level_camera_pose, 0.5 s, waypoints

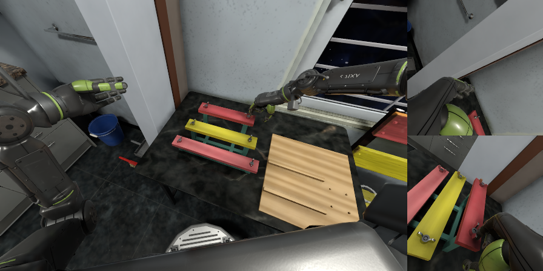R 237 469 464, 0 100 1, -86 0 52, 24, tips 15 22 125, 13 78 126, 6 44 74, -10 40 66, -21 39 59. L -217 229 350, 87 11 49, 49 -40 -78, 96, tips 15 12 123, 21 -106 124, 4 -106 125, -13 -107 122, -28 -104 102. Base. Head -8 52. Camera 662, 0 79 61, 100 0 0
R559617366500600501414500552024t500500500i500500500m500500500r500500500l500500500 L446557338587511549549460422096t500500500i500500500m500500500r500500500l500500500 B500500500 E500500

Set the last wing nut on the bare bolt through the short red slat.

R552617363501600500414500551018i502489499r500500499 L446557337587511549548460422096
